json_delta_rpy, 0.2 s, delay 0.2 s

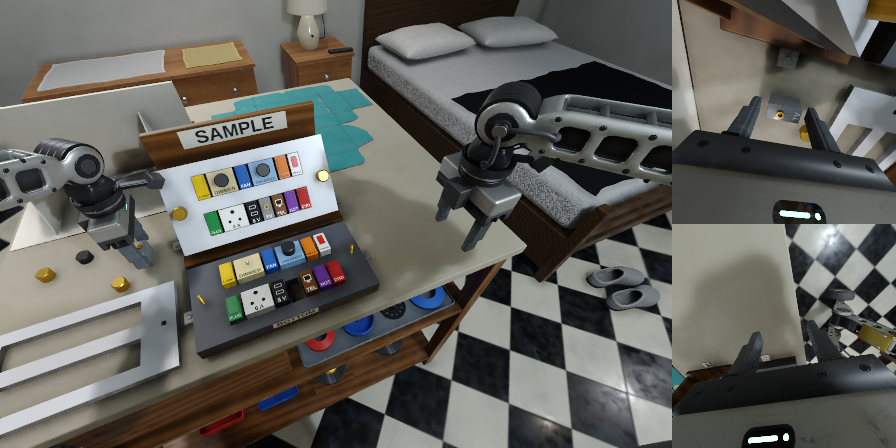R 420 -260 117, 1 0 -100, -96 -26 -1, 62. L 522 320 33, 0 0 -100, -96 -27 0, 62. Base. Head -8 48. Camera 118 -11 505, 66 -9 -75, -14 -99 0

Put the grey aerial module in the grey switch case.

{"left": {"position": {"x": -0.6, "y": -0.4, "z": 3.3}, "grip": 0.30}}
